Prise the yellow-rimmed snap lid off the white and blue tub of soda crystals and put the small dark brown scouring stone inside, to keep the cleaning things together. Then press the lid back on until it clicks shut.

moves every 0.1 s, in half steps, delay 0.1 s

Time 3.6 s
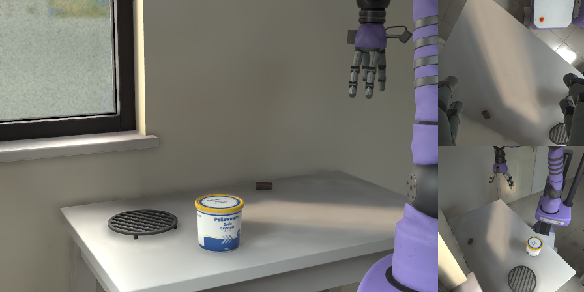C513 R591541600500600500456500410126t518426647i518574647m482574647r482426647e598480518

hold
R489506495496506501500t500505500i500495500m500495500r500505500
R470516490488514504500
R447528485480524505500
R431538479472534504500t500503500i500497500m500497500r500503500
R420542475468538502500t500503502i500494502m500494502r500506502
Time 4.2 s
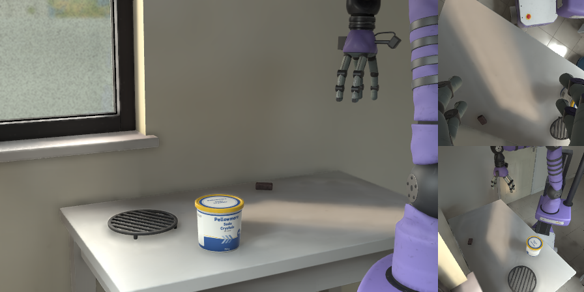C513 R583546597497599489444489418121t518431647i518568647m482568647r482432647e597480521

R418544473466540501500t500514503i500477504m500477504r500523504
R415546471464540499500t500501500i500498500m500498500r500502500
R413546471463538497500t500510501i500484502m500484502r500516502
R416546473463538495500t500494498i500511497m500511497r500489497
R416546473462538491500t500495498
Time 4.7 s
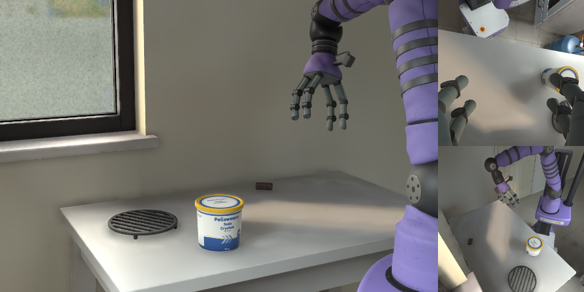C513 R559558589489591460419468451098t518441649i518554650m482554650r482446650e591486534

R416548473462536489500i500512497m500512497
R415548471462534489500r500494498
R415548471462532487500
R415548471461532483500
R415548471459530481500
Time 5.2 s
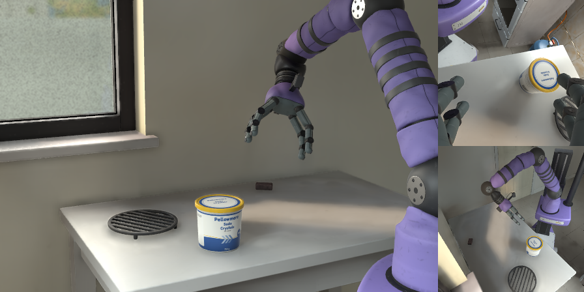C513 R535571580482573434405469492116t518434647i518565647m482565647r482434647e580496549

R417546471459528479500
R418546473461524479500
R420546473461522479500
R432538477467518482500
R453528484476512485500
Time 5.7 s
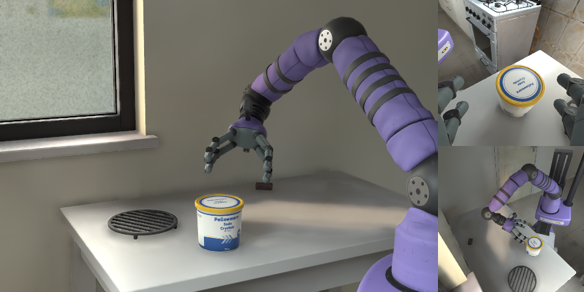C513 R513583572477548416403493523116t518434647i518566647m482566647r482434647e567512561

R472514490487508492500
R490506497
hold
R502500500500500500500
hold
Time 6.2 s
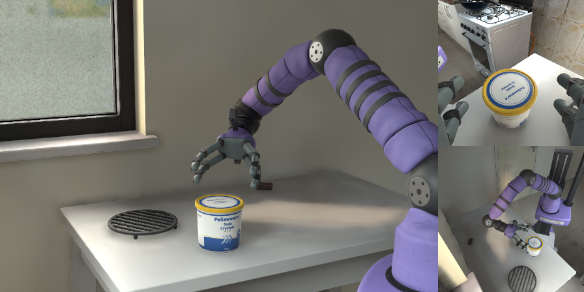C513 R507586570475542413404500527116t518434647i518566647m482566647r482434647e563518564

R499510496
R501526492
R500546484
R497560474
R495560466
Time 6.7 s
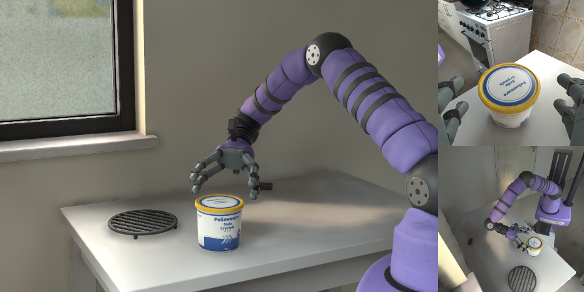C513 R507593568475542413404500527116t518434647i518566647m482566647r482434646e562520565

R495548462
R491534463
R488522469
R493510481
R499504490
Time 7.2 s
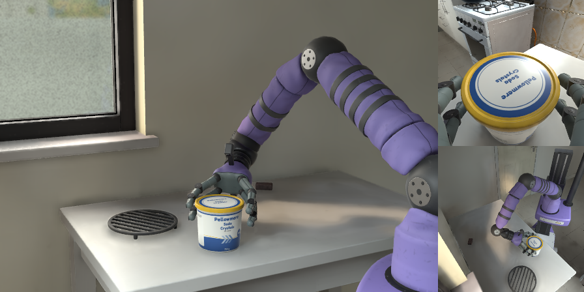C513 R505604559475542413404500527116t518434647i518566647m482566647r482434646e559522565

hold
hold
R503498504
R503498506
hold
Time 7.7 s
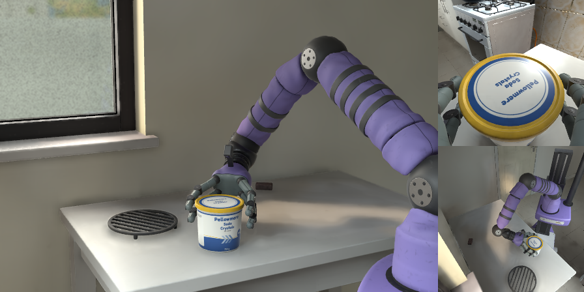C513 R505604558475542413404500527116t518434647i518566647m482566647r482434646e559522565

R501498504
R499496506
hold
hold
R502500498t500502500r500501500
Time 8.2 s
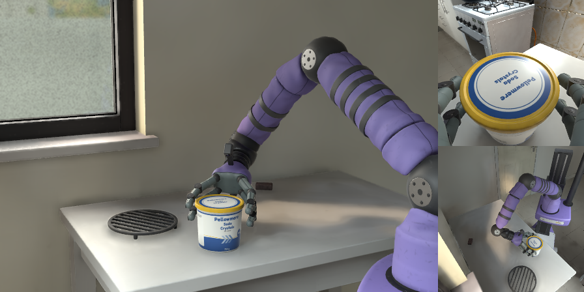C513 R505604560475542413404500527116t518434647i518566647m482566647r482434646e559522565

Rt500507500i500496500m500496500r500505500
Rt500506500r500505500
Ri500496500m500496500r500505500
Rt500502500i500496500m500496500r500505500
Ri500496500m500496500r500505500
